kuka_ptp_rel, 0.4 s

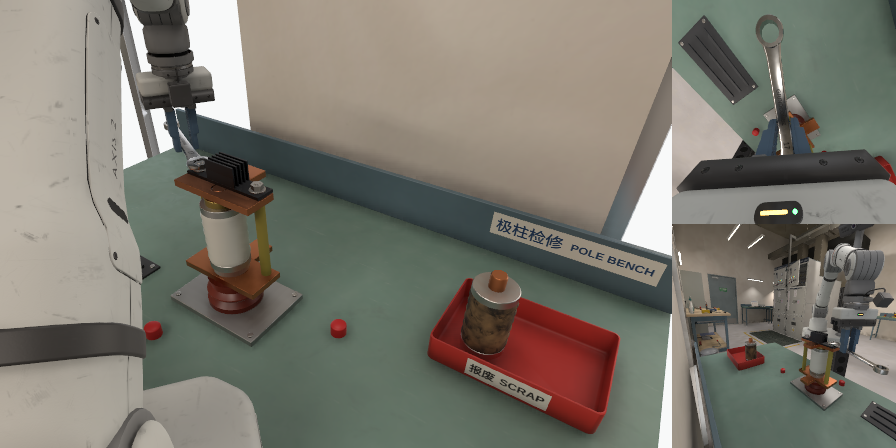R joints -83 44 70 1 67 -17, 135 649 261, -2 -2 -100, 99 17 -2, 18. Torso joints 526. Base. Camera 162 -135 594, 25 79 -56, 95 -30 0

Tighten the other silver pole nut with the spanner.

PTP_REL {A1 0.69, A2 0.19, A3 -0.34, A4 0.05, A5 0.02, A6 5.62}
GRIP(0.1)
